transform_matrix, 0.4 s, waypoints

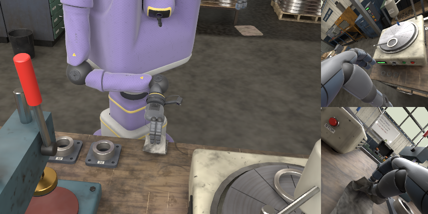R 440 -242 51, 35 -37 -86, 57 -65 51, 0, tips 16 33 107, 26 44 107, 7 44 107. L 476 -45 477, -1 0 -100, -100 0 1, 83, tips 17 11 104, 26 -92 107, 7 -92 107. Camera 1016 -769 718, -60 56 -57, 65 76 6
right matrix: 0.746 0.569 0.347 0.440 0.666 -0.647 -0.372 -0.242 0.013 0.508 -0.861 0.051; gripper: 0.000; thumb: 0.016 0.033 0.107; index: 0.026 0.044 0.107; middle: 0.007 0.044 0.107
left matrix: 0.000 -1.000 -0.006 0.476 -1.000 0.000 0.002 -0.045 -0.002 0.006 -1.000 0.477; gripper: 0.083; thumb: 0.017 0.011 0.104; index: 0.026 -0.092 0.107; middle: 0.007 -0.092 0.107

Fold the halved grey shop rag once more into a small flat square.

right matrix: 0.747 0.609 0.267 0.446 0.665 -0.691 -0.285 -0.249 0.011 0.390 -0.921 0.075; thumb: 0.021 0.069 0.087; index: 0.026 0.020 0.091; middle: 0.007 0.030 0.099
left matrix: 0.000 -1.000 -0.005 0.475 -1.000 0.000 0.003 -0.044 -0.003 0.005 -1.000 0.477
